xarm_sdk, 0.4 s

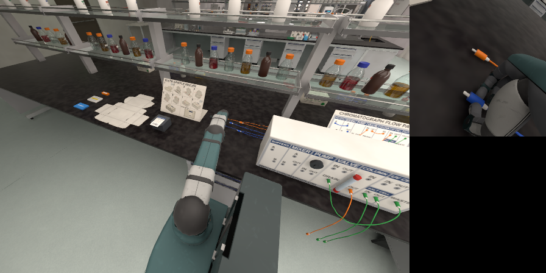R 215 -780 804, 13 0 -99, 0 -100 0, 1, tips 18 34 105, 19 57 107, 6 44 71. Base. Head -66 46. Camera -27 99 1589, 29 -64 -72, -91 -41 0
arm.set_servo_cartesian([215.4, -779.7, 804.3, 180.0, -7.6, -0.2])
arm.set_gripper_position(9)
arm.move_thumb(17.7, 34.3, 105.1)
arm.move_index(18.6, 56.9, 106.6)
arm.move_middle(5.9, 43.6, 71.5)
base.move(0.0, 0.0, 0.0)
head.move(-65.8, 45.7)

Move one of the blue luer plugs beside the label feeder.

arm.set_servo_cartesian([215.4, -779.8, 827.0, 180.1, -7.5, -0.2])
arm.set_gripper_position(0)
arm.move_thumb(18.7, 38.7, 104.0)
arm.move_index(19.8, 51.7, 104.9)
arm.move_middle(6.9, 43.7, 66.9)
head.move(-65.7, 45.7)
